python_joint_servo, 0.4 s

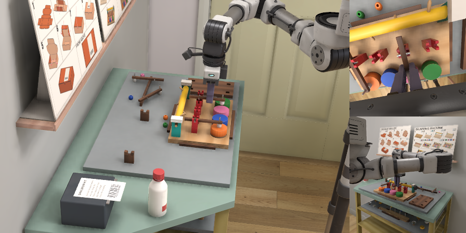R joints 46 96 -82 131 -81 92 -105, 579 121 90, 1 0 -100, 18 -98 1, 9. Torso joints 615. Base. Camera 226 1707 953, 24 -83 -50, -95 -31 4
arm.servo_j([0.807, 1.672, -1.440, 2.287, -1.419, 1.605, -1.835])
arm.gripper.move(0.009)
torso.move(0.615)
base.move(0.000, 0.000, 0.000)

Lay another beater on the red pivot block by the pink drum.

arm.servo_j([0.805, 1.665, -1.451, 2.279, -1.420, 1.602, -1.839])
arm.gripper.move(0.006)
